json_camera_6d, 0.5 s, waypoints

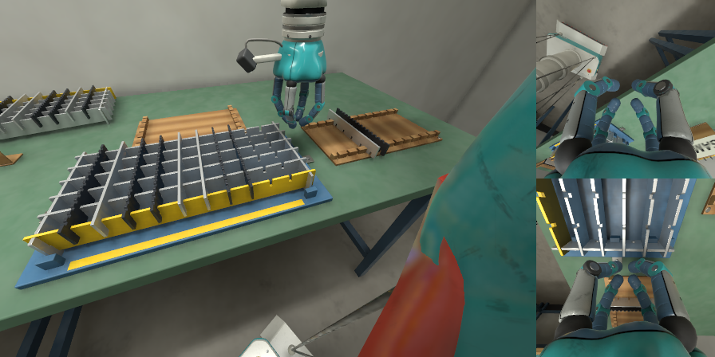R 53 -115 369, 2 72 70, 43 -64 64, 16, tips 0 -15 123, 14 0 122, 0 14 122, -14 0 122. L -478 158 -15, 0 72 69, -89 31 -32, 27, tips 0 21 123, 20 0 123, 0 -20 123, -20 0 123. Base. Head -44 44. Camera 269, 0 -72 -69
{"right": {"position": [0.053, -0.115, 0.369], "rotation": [-0.902, -0.284, 0.324, 0.431, -0.636, 0.641], "gripper": 0.016, "thumb": [0.000, -0.015, 0.123], "index": [0.014, 0.000, 0.122], "middle": [0.000, 0.014, 0.122], "ring": [-0.014, 0.000, 0.122]}, "left": {"position": [-0.478, 0.158, -0.015], "rotation": [0.449, 0.621, -0.643, -0.893, 0.311, -0.324], "gripper": 0.027, "thumb": [0.000, 0.021, 0.123], "index": [0.020, 0.000, 0.123], "middle": [0.000, -0.020, 0.123], "ring": [-0.020, 0.000, 0.123]}, "base": [0.000, 0.000, 0.000], "head": [-0.769, 0.767]}

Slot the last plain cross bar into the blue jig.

{"right": {"position": [0.199, -0.162, 0.435], "rotation": [-0.898, -0.273, 0.345, 0.436, -0.657, 0.615], "gripper": 0.019, "thumb": [0.000, -0.016, 0.123], "index": [0.016, 0.000, 0.123], "middle": [0.000, 0.016, 0.123], "ring": [-0.016, 0.000, 0.123]}, "left": {"position": [-0.478, 0.158, -0.015], "rotation": [0.449, 0.621, -0.642, -0.893, 0.311, -0.325], "gripper": 0.027, "thumb": [0.000, 0.021, 0.123], "index": [0.020, 0.000, 0.123], "middle": [0.000, -0.020, 0.124], "ring": [-0.020, 0.000, 0.123]}, "base": [0.000, 0.000, 0.000], "head": [-0.769, 0.767]}
